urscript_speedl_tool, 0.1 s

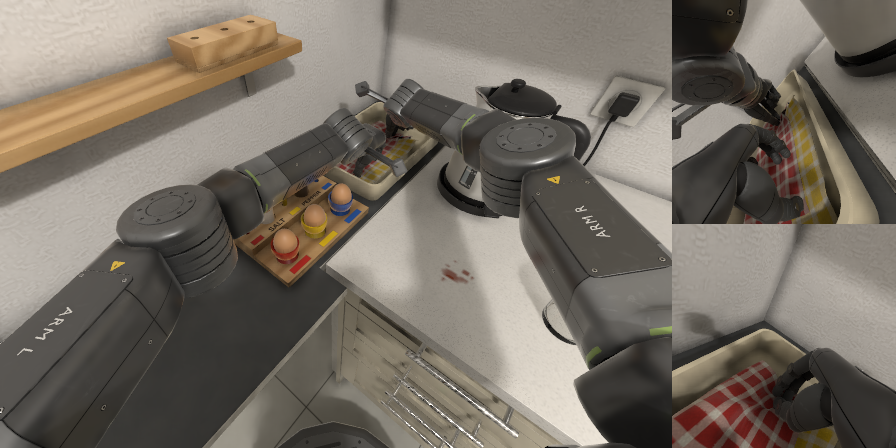R 151 454 736, -12 95 28, 42 -21 88, 0, tips 16 43 123, 23 56 125, 6 53 123, -10 41 60, -21 40 54. L 74 445 586, -6 94 33, -54 24 -81, 50, tips 15 -14 125, 24 -79 126, 6 -79 125, -10 -40 66, -22 -39 60. Base. Head -11 46. Camera 475, 1 75 66, 100 -1 0

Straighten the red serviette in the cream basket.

speedl(in_tool([0.000, 0.000, 0.000, 0.00, 0.00, 0.00]), a=5) # right
rq_move(248) # right
set_thumb([0.000, 0.000, 0.000]) # right
set_index([0.000, 0.000, 0.000]) # right
set_middle([0.000, 0.000, 0.000]) # right
set_ring([0.000, -0.003, 0.011]) # right
set_little([0.000, 0.000, 0.000]) # right
speedl(in_tool([-0.006, 0.001, 0.001, 0.00, 0.00, 0.00]), a=5) # left
rq_move(118) # left
set_thumb([0.000, 0.000, 0.000]) # left
set_index([0.000, 0.000, 0.000]) # left
set_middle([0.000, 0.000, 0.000]) # left
set_ring([0.000, 0.000, 0.000]) # left
set_little([0.000, 0.000, 0.000]) # left
set_base([0.000, 0.000, 0.00])
set_head([0.00, 0.00])
